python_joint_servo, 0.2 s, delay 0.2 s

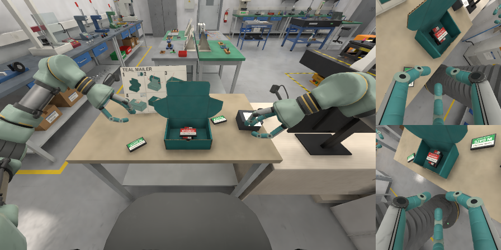R joints 61 68 -42 117 -99 91 -64, 439 -244 236, 20 62 -76, -5 -77 -64, 35, tips 0 -26 147, 22 13 147, -22 13 147. L joints 69 52 -45 89 -108 115 -100, 513 244 237, 0 -65 -76, -17 -75 64, 36, tips 0 26 146, 23 -13 147, -22 -13 146. Torso joints 392. Base. Head 0 45. Camera 105 0 579, 71 0 -71, 0 -100 0
right.servo_j([1.063, 1.191, -0.740, 2.050, -1.732, 1.586, -1.112])
right.gripper.move(0.035)
right.move_thumb(0.000, -0.026, 0.147)
right.move_index(0.022, 0.013, 0.147)
right.move_middle(-0.022, 0.013, 0.147)
left.servo_j([1.200, 0.905, -0.783, 1.554, -1.894, 2.008, -1.743])
left.gripper.move(0.036)
left.move_thumb(0.000, 0.026, 0.146)
left.move_index(0.023, -0.013, 0.147)
left.move_middle(-0.022, -0.013, 0.146)
torso.move(0.392)
base.move(0.000, 0.000, 0.000)
head.move(-0.001, 0.785)

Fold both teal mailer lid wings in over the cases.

right.servo_j([1.237, 0.936, -0.883, 1.662, -1.839, 1.750, -1.122])
left.servo_j([1.288, 0.755, -0.847, 1.301, -1.970, 2.020, -1.571])
left.move_index(0.022, -0.013, 0.146)
left.move_middle(-0.023, -0.013, 0.146)
head.move(0.000, 0.785)
